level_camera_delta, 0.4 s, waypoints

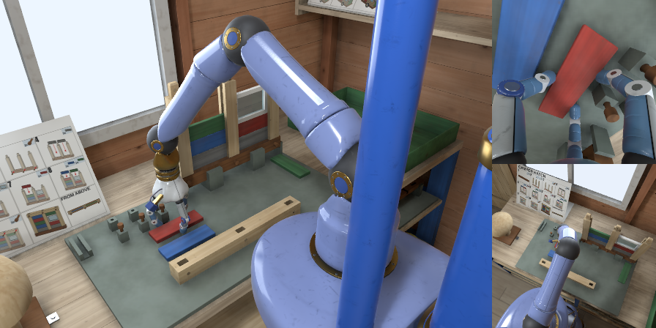R -214 711 867, 0 100 0, -63 0 78, 64, tips 0 -37 147, 35 22 147, -35 22 147. Base. Camera 1519, -2 53 85, 100 3 0

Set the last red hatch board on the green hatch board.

R501492500500500500483t500519494i494488498m506487498 B500500500
